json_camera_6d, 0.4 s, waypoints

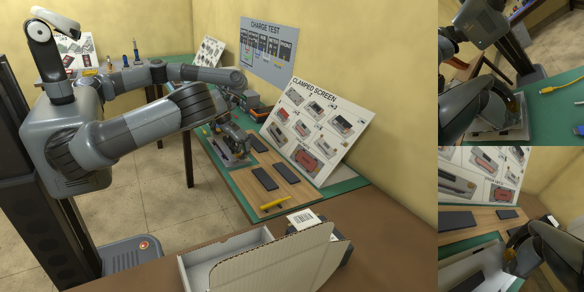R 76 26 953, 0 85 53, 81 31 -50, 25, tips 17 24 123, 25 66 125, 6 66 125, -14 43 56. L 1 -76 1109, 0 84 54, 72 -38 58, 25, tips 18 -27 123, 25 -69 125, 6 -69 125, -13 -42 57. Base. Camera 1398, 0 -84 -55
{"right": {"position": [0.076, 0.026, 0.953], "rotation": [0.592, -0.430, 0.682, 0.806, 0.314, -0.502], "gripper": 0.025, "thumb": [0.017, 0.024, 0.123], "index": [0.025, 0.066, 0.125], "middle": [0.006, 0.066, 0.125], "ring": [-0.014, 0.043, 0.056]}, "left": {"position": [0.001, -0.076, 1.109], "rotation": [-0.691, -0.390, 0.608, 0.723, -0.379, 0.578], "gripper": 0.025, "thumb": [0.018, -0.027, 0.123], "index": [0.025, -0.069, 0.125], "middle": [0.006, -0.069, 0.125], "ring": [-0.013, -0.042, 0.057]}, "base": [0.000, 0.000, 0.000]}

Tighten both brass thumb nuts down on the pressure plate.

{"right": {"position": [0.075, 0.028, 0.954], "rotation": [-0.243, -0.521, 0.818, 0.970, -0.134, 0.203], "gripper": 0.039, "thumb": [0.017, 0.019, 0.124], "index": [0.026, 0.075, 0.125], "middle": [0.006, 0.075, 0.125], "ring": [-0.013, 0.041, 0.064]}, "left": {"position": [-0.001, -0.076, 1.108], "rotation": [-0.997, 0.048, -0.061, -0.077, -0.545, 0.835], "gripper": 0.039, "thumb": [0.017, -0.019, 0.123], "index": [0.026, -0.075, 0.125], "middle": [0.006, -0.075, 0.124], "ring": [-0.013, -0.041, 0.065]}, "base": [0.000, 0.000, 0.000]}
